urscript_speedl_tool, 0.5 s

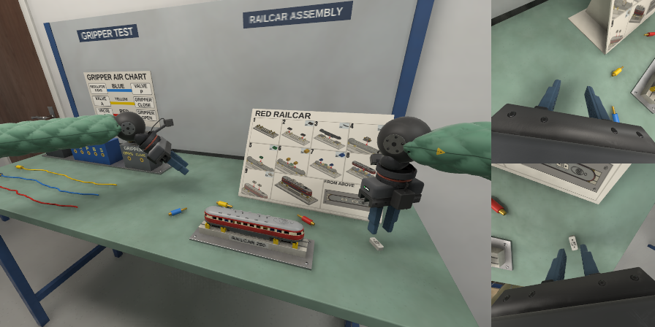R 300 350 420, 0 100 0, 99 0 15, 28. L -218 316 706, 64 75 18, 26 0 -97, 47. Base. Camera 405, -1 40 92, 100 3 0

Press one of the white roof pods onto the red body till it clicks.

speedl(in_tool([0.000, 0.002, 0.070, 0.00, 0.00, 0.00]), a=5) # right
rq_move(191) # right
speedl(in_tool([0.000, 0.000, 0.000, 0.00, 0.00, 0.00]), a=5) # left
rq_move(146) # left
set_base([0.000, 0.000, 0.000])
